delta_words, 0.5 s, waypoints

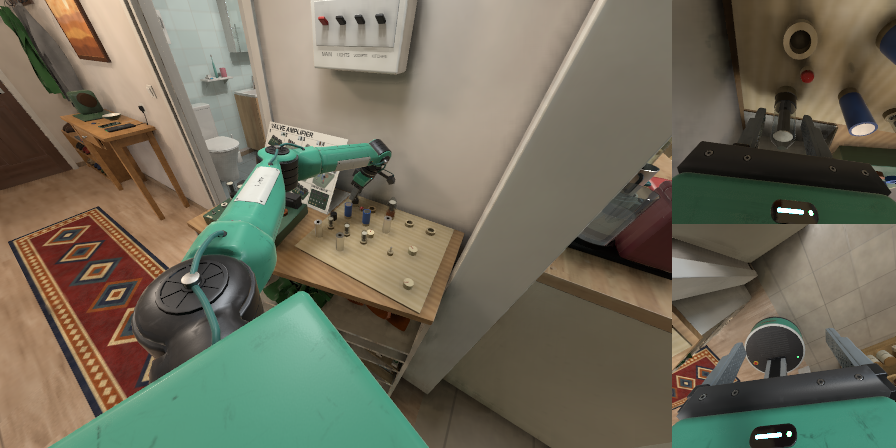R 505 315 73, 0 100 0, 62 0 -79, 110. L 80 504 790, -31 93 21, -56 0 -83, 49. Base. Head 52 40. Camera 565, 0 64 76, 100 0 0

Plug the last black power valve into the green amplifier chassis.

R right 0 tipaway 0 L right 1 up 1 tipaway 0 close 49 B500500500
